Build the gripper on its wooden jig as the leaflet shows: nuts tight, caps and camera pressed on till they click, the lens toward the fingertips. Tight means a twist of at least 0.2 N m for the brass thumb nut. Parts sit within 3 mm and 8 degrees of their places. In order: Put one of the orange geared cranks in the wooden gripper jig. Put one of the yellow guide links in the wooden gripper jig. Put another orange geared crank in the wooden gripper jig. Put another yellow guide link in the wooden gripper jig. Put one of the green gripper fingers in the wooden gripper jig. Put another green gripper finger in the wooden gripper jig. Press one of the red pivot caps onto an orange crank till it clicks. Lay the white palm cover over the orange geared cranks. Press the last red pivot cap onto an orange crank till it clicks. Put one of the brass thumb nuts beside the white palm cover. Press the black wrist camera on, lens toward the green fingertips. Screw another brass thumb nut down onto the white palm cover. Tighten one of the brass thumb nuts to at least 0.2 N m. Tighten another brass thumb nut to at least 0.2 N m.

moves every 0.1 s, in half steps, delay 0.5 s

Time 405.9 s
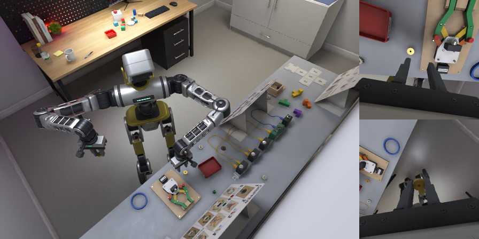C551 R388744398500600500400500504025e326709430 L488800408499600499417499444038e542728453

L500516500
hold
hold
hold
L500504500
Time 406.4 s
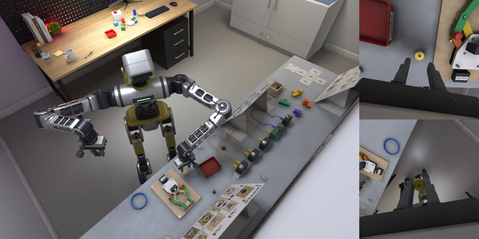C551 R388744398500600500400500504025e326709430 L490815411500600501416500446038e542734453

L500512500
L498524501
L498534501
L500538500
L502536499
L500526500
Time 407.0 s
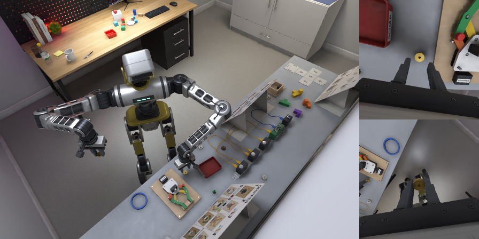C551 R388744398500600500400500504025e326709430 L489817411500600500416500446038e542735453

L500516500
L500508500
L500502500500502500500
hold
L500500500500500500462
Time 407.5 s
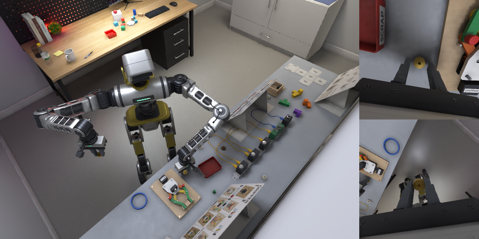C551 R388744398500600500400500504025e326709430 L489826411500600501416500446038e540740452

hold
hold
hold
hold
hold
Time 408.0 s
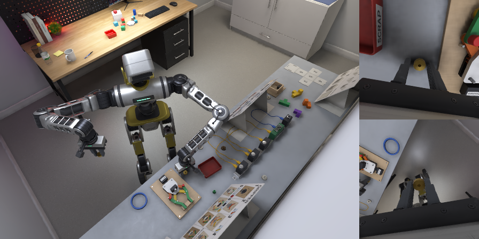C551 R388744398500600500400500504025e326709430 L489827411500600501415500447032e540741452

L500488500
L500472500
L499446498
L497426497500498500500e508456503
L485424489500486500500
L469436475500470500500
L445458457500450500500
